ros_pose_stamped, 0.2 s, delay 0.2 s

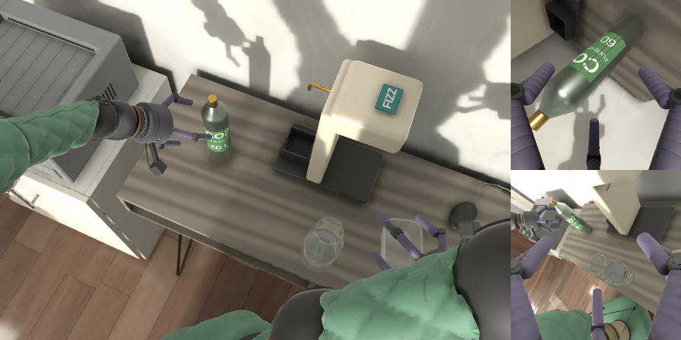R 184 -411 317, 91 10 -41, 6 -99 -10, 102. L 579 -165 180, 7 -70 -71, -7 70 -71, 102. Camera 45 -112 1069, 39 -15 -91, -36 -93 0
right_pose: {position: {x: 0.1836, y: -0.4113, z: 0.3173}, orientation: {x: -0.841, y: 0.002, z: -0.538, w: 0.060}}
right_gripper: {position: 0.1019}
left_pose: {position: {x: 0.5788, y: -0.1653, z: 0.1801}, orientation: {x: -0.049, y: 0.922, z: -0.383, w: 0.020}}
left_gripper: {position: 0.1020}

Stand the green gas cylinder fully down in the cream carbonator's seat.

right_pose: {position: {x: 0.1837, y: -0.4113, z: 0.3173}, orientation: {x: -0.840, y: 0.001, z: -0.539, w: 0.060}}
left_pose: {position: {x: 0.5834, y: -0.2078, z: 0.1553}, orientation: {x: -0.050, y: 0.922, z: -0.383, w: 0.022}}
